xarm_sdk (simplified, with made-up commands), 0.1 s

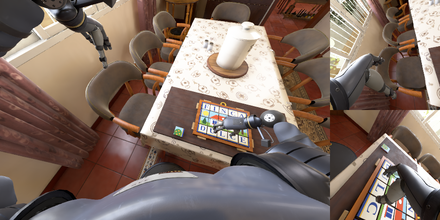R 281 -375 64, 0 0 -100, 46 89 0, 70, tips 15 4 125, 24 89 125, 7 90 125, -10 40 61, -22 39 55. L 539 131 421, 0 0 -100, -100 0 0, 96, tips 15 12 123, 21 -106 124, 4 -106 125, -13 -107 122, -28 -104 102. Base. Camera 118 -13 654, 53 -10 -84, -18 -98 0
right.set_servo_cartesian([280.9, -375.3, 64.1, 180.0, -0.1, 152.4])
right.set_gripper_position(622)
right.move_thumb(14.9, 3.9, 124.5)
right.move_index(24.1, 88.5, 125.3)
right.move_middle(6.6, 89.6, 125.1)
right.move_ring(-9.8, 40.2, 61.2)
right.move_little(-21.8, 39.1, 55.2)
left.set_servo_cartesian([538.7, 130.5, 420.5, 180.0, 0.0, -90.0])
left.set_gripper_position(850)
left.move_thumb(15.1, 12.0, 123.1)
left.move_index(21.1, -105.7, 124.2)
left.move_middle(4.0, -106.2, 125.3)
left.move_ring(-12.5, -106.9, 121.5)
left.move_little(-28.1, -104.4, 102.2)
base.move(0.0, 0.0, 0.0)

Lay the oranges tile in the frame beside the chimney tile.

right.set_servo_cartesian([289.5, -345.5, 73.0, 180.0, -0.1, 152.4])
right.set_gripper_position(625)
right.move_thumb(15.0, 3.4, 124.5)
right.move_index(24.0, 88.3, 125.2)
right.move_middle(6.6, 89.9, 125.1)
right.move_ring(-9.8, 40.2, 63.2)
right.move_little(-21.8, 40.1, 58.2)
left.set_servo_cartesian([539.0, 130.8, 420.4, 180.0, 0.0, -90.0])
